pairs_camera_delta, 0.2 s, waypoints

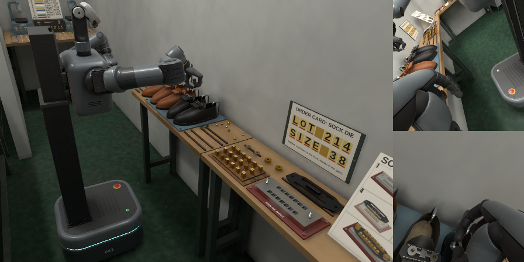R -13 -229 1604, -3 88 47, 96 -10 25, 0, tips 17 33 108, 25 54 109, 6 44 66, -13 41 58. L -547 -355 1892, -2 87 48, -64 -38 67, 45, tips 17 -4 124, 27 -88 125, 6 -44 75, -13 -40 66. Base. Camera 1485, 3 -88 -48

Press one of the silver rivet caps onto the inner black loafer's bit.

R: position x=-12 y=+10 z=+14 rotation rx=+0.0 ry=-0.1 rz=+0.2 thumb thumb_x=+0 thumb_y=+5 thumb_z=-2 index index_x=+0 index_y=-4 index_z=-2 middle middle_x=+0 middle_y=+1 middle_z=-1 ring ring_x=+0 ring_y=+0 ring_z=-1 | L: position x=+0 y=+0 z=+0 grip=-1 thumb thumb_x=+0 thumb_y=+0 thumb_z=+0 index index_x=+0 index_y=+0 index_z=+0 middle middle_x=+0 middle_y=+0 middle_z=+0 ring ring_x=+0 ring_y=+0 ring_z=+0 | base forward=+0 left=+0 turn_left=+0.0
